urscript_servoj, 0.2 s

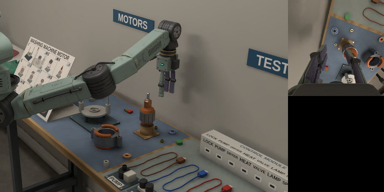R joints 48 109 -79 56 -80 110 -97, 814 -200 186, 0 1 -100, -95 -31 0, 50. Torso joints 605. Base. Camera -238 -1306 791, 60 70 -38, 77 -64 4
servoj([0.8441, 1.8959, -1.3721, 0.9697, -1.3940, 1.9158, -1.6979])
rq_move(149)
set_torso([0.605])
set_base([0.000, 0.000, 0.0000])

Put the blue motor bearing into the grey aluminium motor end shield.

servoj([0.8504, 1.8275, -1.4229, 0.9416, -1.4477, 1.8368, -1.6746])
